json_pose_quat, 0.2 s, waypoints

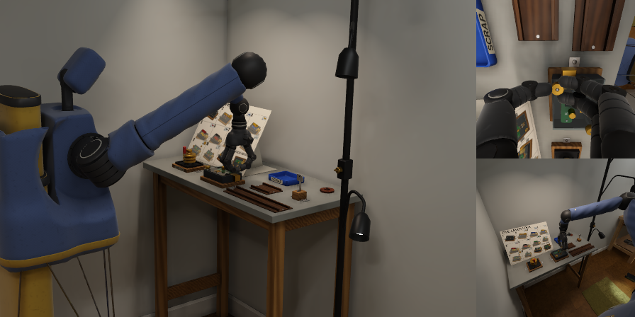R 721 -92 911, 1 0 -100, -100 3 -1, 8, tips 0 -17 158, 15 14 159, -15 14 159. Base. Camera -837 -2288 1658, 56 79 -25, 82 -57 1
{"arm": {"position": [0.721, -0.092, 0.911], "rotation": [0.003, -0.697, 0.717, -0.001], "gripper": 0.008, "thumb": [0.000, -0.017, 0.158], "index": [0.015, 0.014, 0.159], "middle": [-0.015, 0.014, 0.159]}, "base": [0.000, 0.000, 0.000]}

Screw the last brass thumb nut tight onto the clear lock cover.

{"arm": {"position": [0.721, -0.094, 0.911], "rotation": [0.002, -0.529, 0.849, -0.002], "gripper": 0.000, "thumb": [0.000, -0.011, 0.155], "index": [0.015, 0.010, 0.157], "middle": [-0.015, 0.010, 0.158]}}
